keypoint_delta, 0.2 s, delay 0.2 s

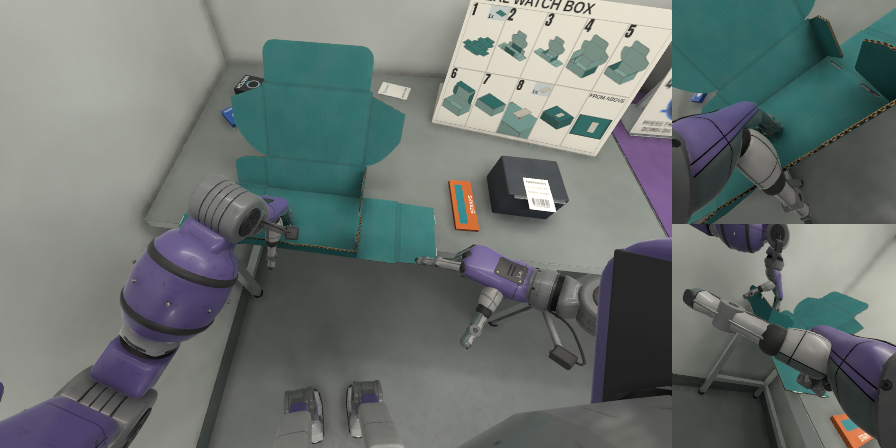R 212 508 176, -33 91 25, -75 -41 52, 41, tips 123 19 41, 29 110 121, 5 40 64, -10 37 59. L -116 508 255, -3 98 -19, -13 -19 -97, 96, tips 15 12 123, 21 -106 124, 4 -107 125, -13 -107 121. Base. Head -6 60. Camera 1386, 0 87 50, 100 0 0

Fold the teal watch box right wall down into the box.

R521540465469486533493472533t500500500i500501500m500500500r500500500 L500505502500498496500502495t500499500i500500500m499497501r500500500 B500500500
